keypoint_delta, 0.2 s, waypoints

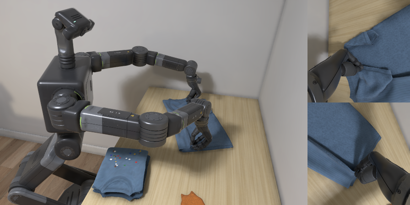R 186 764 829, -49 87 -6, 86 50 12, 0, tips 15 37 122, 21 47 125, 4 45 124, -12 47 122, -28 49 110. L 211 761 1196, -45 88 -14, -84 -47 -27, 0, tips 13 -48 123, 22 -48 125, 6 -56 128, -13 -47 122, -28 -49 109. Base. Camera 791, 0 54 84, 100 1 0

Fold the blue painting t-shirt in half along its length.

R505500500t505530484i497480489m502491495r500500500l500500500 L506502499t506467480i497520490m499516492r500500500l500500500 B500500500
